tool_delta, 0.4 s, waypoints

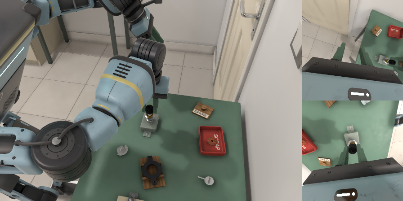R -11 580 509, 0 100 0, -99 0 17, 25. L 24 494 728, 57 82 -4, -8 1 -100, 44. Base. Camera 662, -1 73 68, 100 1 0

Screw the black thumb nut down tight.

R500499499500500502510
